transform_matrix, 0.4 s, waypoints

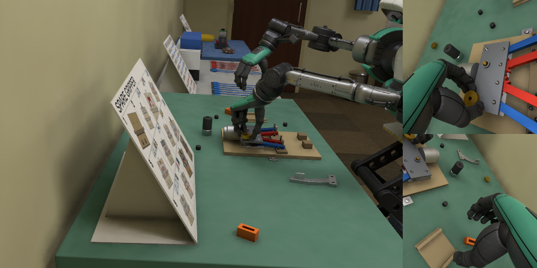R 555 -151 128, 0 -1 -100, 86 51 -1, 67, tips 15 6 125, 21 88 126, 4 88 126, -12 88 122, -28 90 109. L 598 147 53, 0 0 -100, -61 79 0, 23, tips 23 -30 123, 23 -65 124, 6 -70 125, -10 -43 56, -22 -42 51. Base. Camera 747 1239 446, -1 -94 -35, -100 -1 5
right matrix: -0.506 0.862 -0.004 0.555 0.862 0.506 -0.014 -0.151 -0.010 -0.011 -1.000 0.128; gripper: 0.067; thumb: 0.015 0.006 0.125; index: 0.021 0.088 0.126; middle: 0.004 0.088 0.126; ring: -0.012 0.088 0.122; little: -0.028 0.090 0.109
left matrix: -0.790 -0.613 0.002 0.598 -0.613 0.790 0.002 0.147 -0.003 0.000 -1.000 0.053; gripper: 0.023; thumb: 0.023 -0.030 0.123; index: 0.023 -0.065 0.124; middle: 0.006 -0.070 0.125; ring: -0.010 -0.043 0.056; little: -0.022 -0.042 0.051
base: 0.000 0.000 0.000

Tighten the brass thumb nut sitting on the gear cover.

right matrix: -0.507 0.862 -0.004 0.555 0.862 0.506 -0.014 -0.151 -0.010 -0.011 -1.000 0.128; gripper: 0.066; thumb: 0.015 0.006 0.124; index: 0.021 0.087 0.126; middle: 0.004 0.087 0.126
left matrix: -0.790 -0.613 -0.001 0.599 -0.613 0.790 -0.006 0.149 0.005 -0.004 -1.000 0.052; gripper: 0.013; thumb: 0.017 -0.040 0.121; index: 0.023 -0.063 0.124; middle: 0.006 -0.063 0.123; ring: -0.010 -0.041 0.063; little: -0.021 -0.040 0.057
